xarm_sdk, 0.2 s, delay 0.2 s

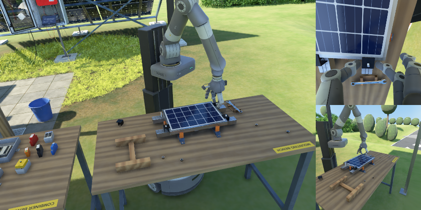R 411 43 89, -1 5 -100, -83 55 4, 41, tips 0 -34 175, 30 96 176, 0 30 178, -30 98 175. Base. Camera 1086 -1094 869, -64 58 -51, 71 70 -9
arm.set_servo_cartesian([411.2, 43.2, 88.9, 177.8, 2.3, -123.7])
arm.set_gripper_position(226)
arm.move_thumb(0.0, -33.6, 175.5)
arm.move_index(30.3, 96.3, 175.8)
arm.move_middle(0.0, 30.2, 178.1)
arm.move_ring(-30.3, 97.8, 175.0)
base.move(0.0, 0.0, 0.0)

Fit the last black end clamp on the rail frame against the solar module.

arm.set_servo_cartesian([428.9, 44.8, 142.9, 181.0, 4.4, -124.0])
arm.set_gripper_position(237)
arm.move_thumb(0.0, -33.5, 175.4)
arm.move_index(30.3, 123.6, 158.7)
arm.move_middle(0.0, 31.8, 178.0)
arm.move_ring(-30.3, 122.7, 158.5)
